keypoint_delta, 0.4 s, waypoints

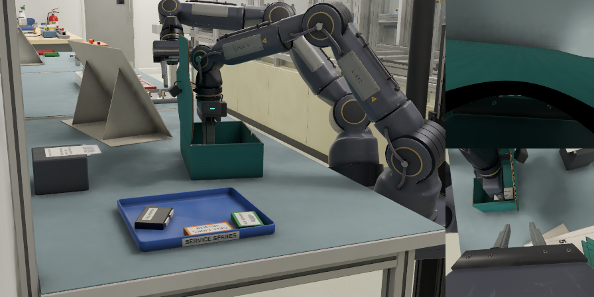R -130 224 1606, 9 83 -56, -99 0 -16, 40. L -35 364 1447, 0 100 0, -16 0 99, 53. Base. Camera 397, 0 25 97, 100 0 0

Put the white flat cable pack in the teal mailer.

R500500500500500500500500500 L500513500498501511502501489 B500500500
